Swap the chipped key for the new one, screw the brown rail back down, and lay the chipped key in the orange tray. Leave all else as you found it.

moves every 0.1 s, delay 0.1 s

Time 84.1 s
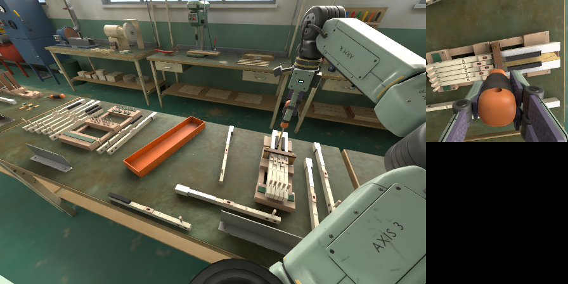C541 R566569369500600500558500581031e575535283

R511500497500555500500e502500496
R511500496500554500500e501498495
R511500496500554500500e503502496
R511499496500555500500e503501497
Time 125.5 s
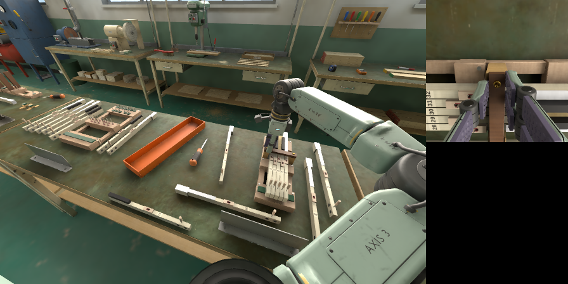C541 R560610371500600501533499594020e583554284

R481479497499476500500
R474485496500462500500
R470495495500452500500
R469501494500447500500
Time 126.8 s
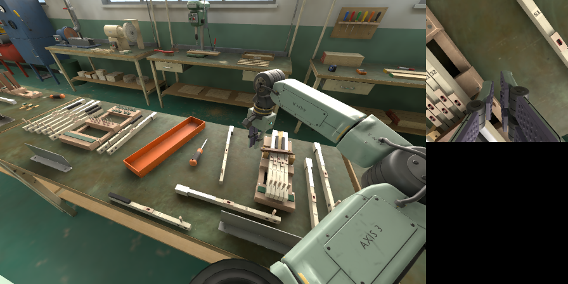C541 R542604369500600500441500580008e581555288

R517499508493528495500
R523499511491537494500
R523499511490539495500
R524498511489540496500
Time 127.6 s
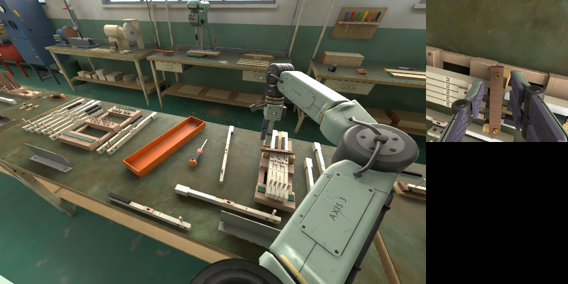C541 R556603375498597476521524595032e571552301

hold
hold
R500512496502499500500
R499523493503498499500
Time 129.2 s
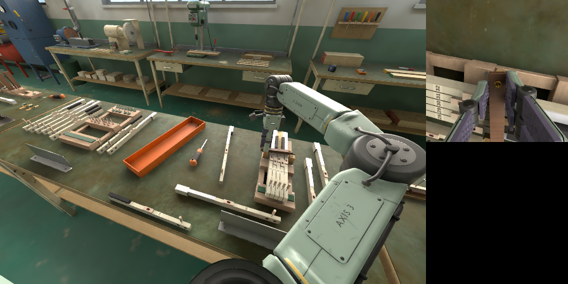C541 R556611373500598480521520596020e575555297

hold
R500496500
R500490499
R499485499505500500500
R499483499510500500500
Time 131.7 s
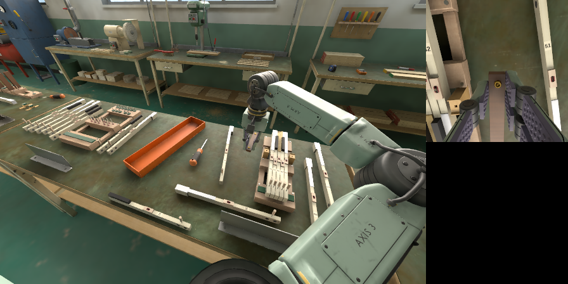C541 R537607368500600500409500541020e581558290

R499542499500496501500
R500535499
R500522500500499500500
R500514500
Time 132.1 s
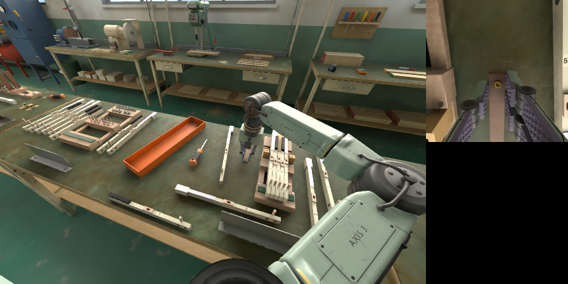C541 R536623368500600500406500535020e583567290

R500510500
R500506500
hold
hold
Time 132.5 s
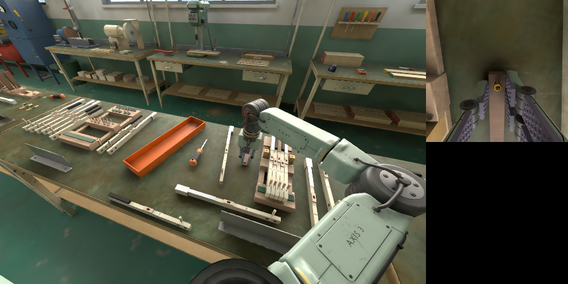C541 R536628368500600500406500534020e583569291

R500500500500500500512
hold
hold
hold
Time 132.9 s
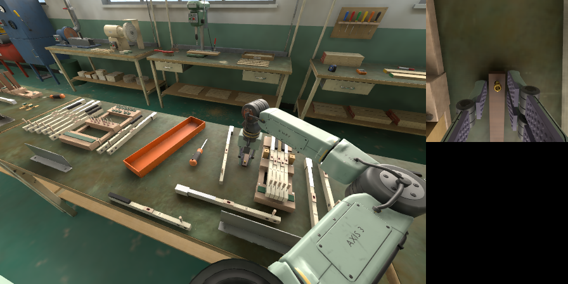C541 R536628368500600500406500534029e583569291

hold
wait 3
R500485500
R501469500500500500484
R506458500
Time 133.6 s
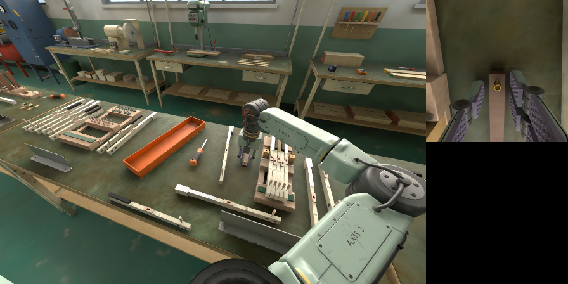C541 R536626368500600500406500534032e583568291

R512460499
R523468498
R534476497
R543482497
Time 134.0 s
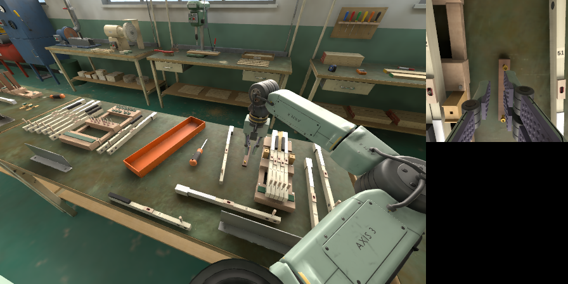C541 R541610367500600500406500534016e583560288

R546484497
R549484497
R546486497
R533499498
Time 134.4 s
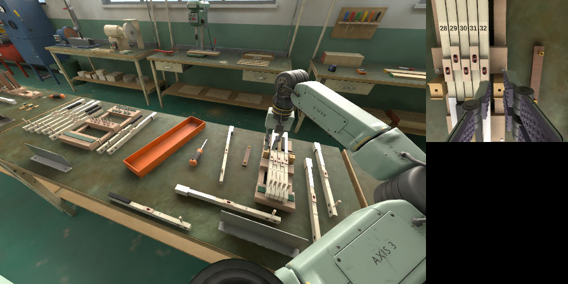C541 R560603366500600500406500534016e586558281

R519511499
R508512499
hold
hold
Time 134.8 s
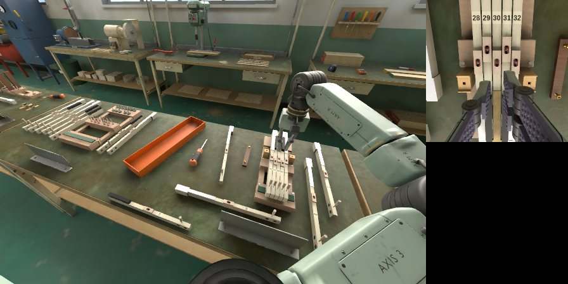C541 R570604365500600500406500534016e587560278

hold
R500516501
R500530502500499500500
R500529501
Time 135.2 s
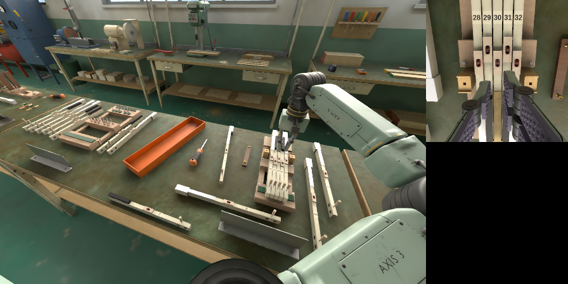C541 R570606365500600500406500534016e588561278

R500517500
R499507500
hold
hold
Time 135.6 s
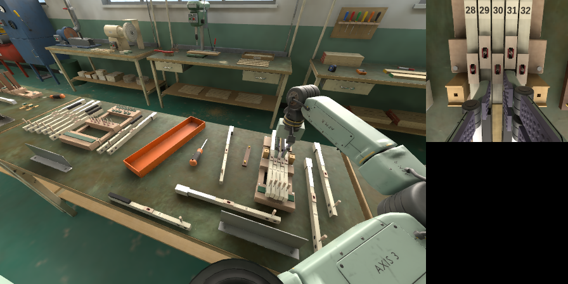C541 R570614366500600500406500533016e588565278

R500502499500500500485
hold
hold
hold
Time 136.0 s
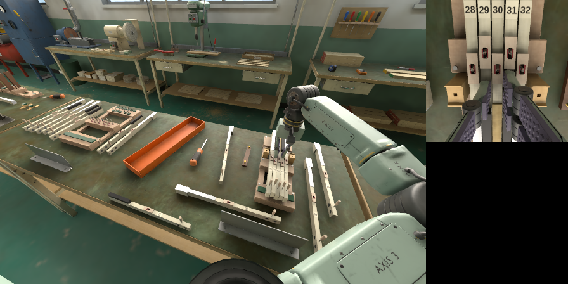C541 R570614366500600500406500533013e588565278

hold
hold
hold
hold
R500495500
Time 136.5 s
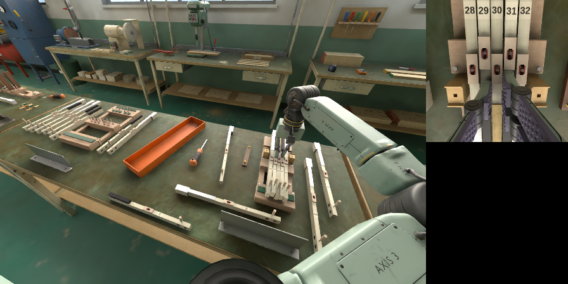C541 R570614366500600500406500533012e588565278

R500487500
R500472500
R500461500
R500454500
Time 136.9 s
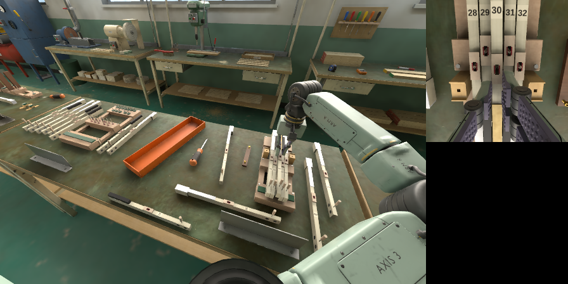C541 R570609365500600500406500533012e588562278

R497455501
R482464505500501500500
R465477510500502500500
R450489515499503500500
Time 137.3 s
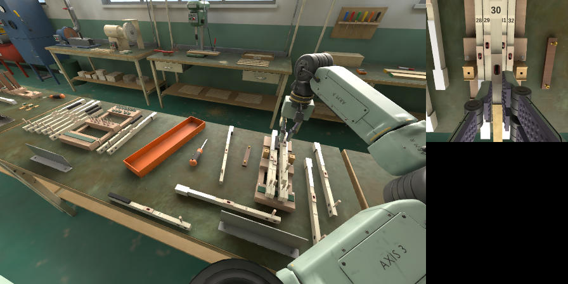C541 R567591366500600500406500534012e584553281

R442496518499504500500
R439500518500504500500
R439500518501504500500
R438500519500504500500
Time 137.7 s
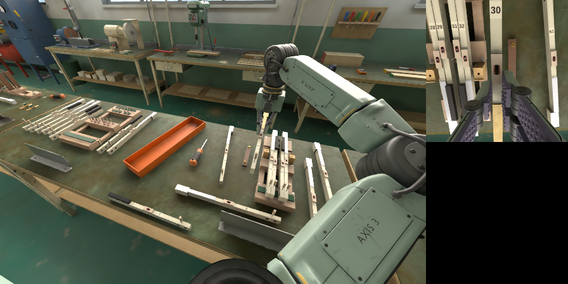C541 R544588373500600500408501539012e577550292

R438501519500504501500
R439500518500504501500
R438500518500504500500
R439499519501504500500
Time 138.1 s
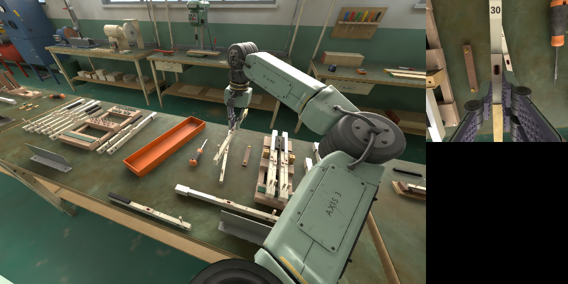C541 R518589381500600499410500544012e564548306

R437500519501504500500
R438500519501504500500
R439500518500503501500
R438500518500503501500
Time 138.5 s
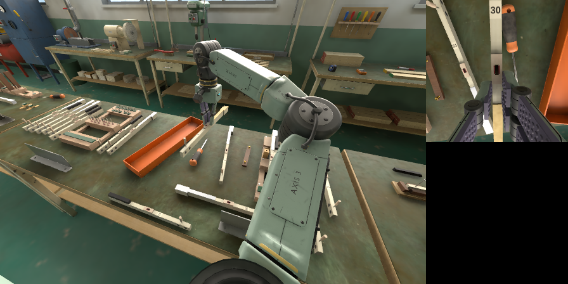C541 R493589389501600500413501550012e546547320

R440500518501504500500
R439500519501504500500
R440501518501504500500
R448508516501504500500
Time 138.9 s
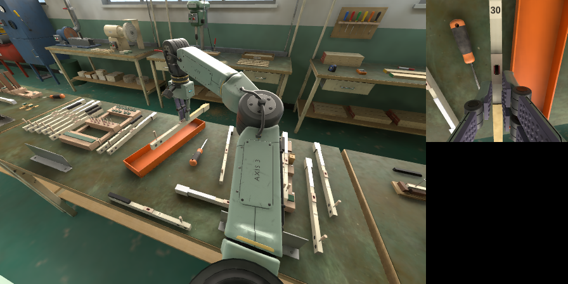C541 R467588397500600499416501554012e522548329

R459516513501503500500
R473526509
R487534505
R496540503
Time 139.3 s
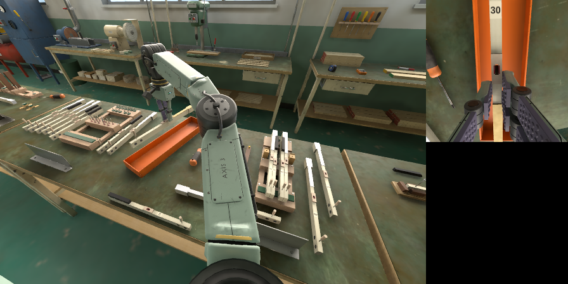C541 R449594402501600500418501558012e501553332

R500540501
R501527500
hold
hold
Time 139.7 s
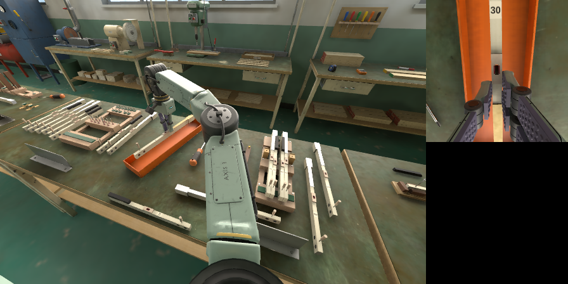C541 R447610403501600500418501558012e504559334

R500499500
R500504500
R501521500500501500500
R501538501500502500500
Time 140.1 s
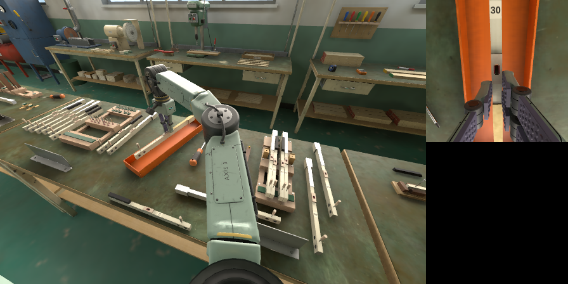C541 R447610403500600500418500558012e505560334

R501535501
R500520500
R500506499
hold
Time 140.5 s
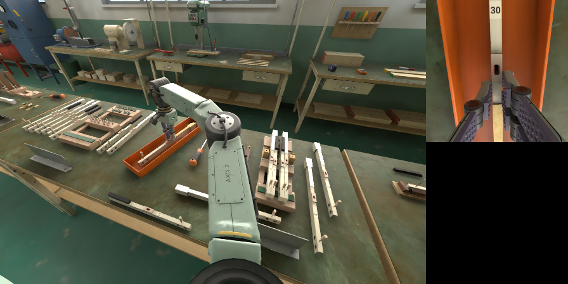C541 R448622403500600500419500559012e507565335

hold
R500502500499500500513
hold
hold
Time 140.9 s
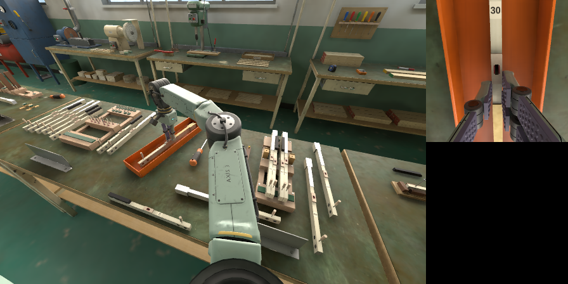C541 R448622403500600500419500559012e507566335

hold
hold
hold
hold
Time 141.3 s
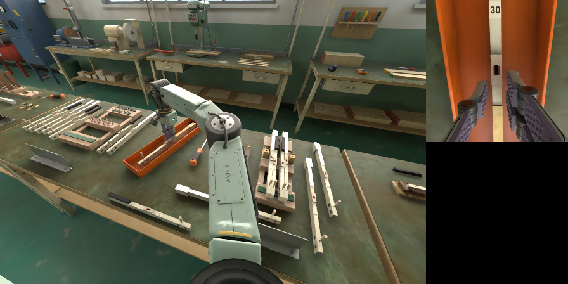C541 R448623403500600500419500559025e507566335

hold
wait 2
R501479499
R505462495500502500507
R515463480501509500500
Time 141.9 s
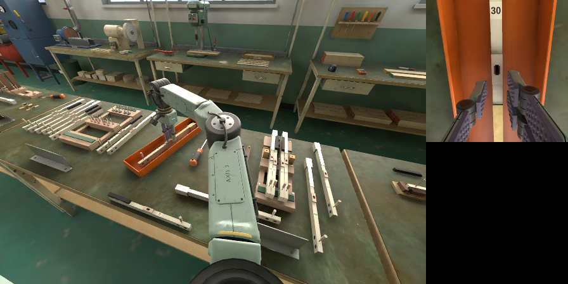C541 R448621403500600499419501559025e507565334

R526480464500516500500e554478489
R536491453500521500500
R539494447499523500500
R540495444499524500500
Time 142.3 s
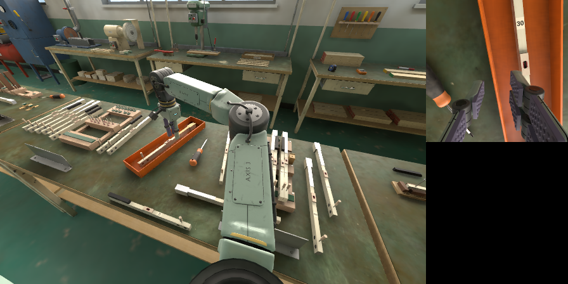C541 R457610390500600501432499574032e525555330

R540495444498523500500
R540496445498523500500
R540496445498524500500e552499467
R540496444499524500500e551503464
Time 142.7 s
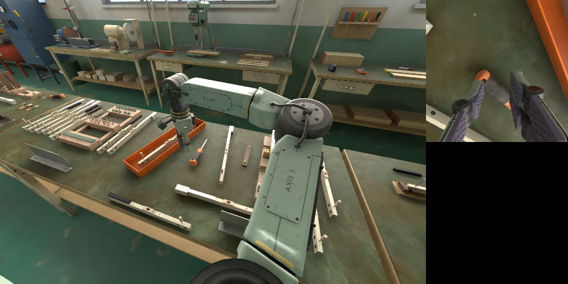C541 R474607367500600501460499592032e549548318

R540496445499523500500
R540495445499523500500
R539495445498524500500e541495449
R539496445498524500500e539510451
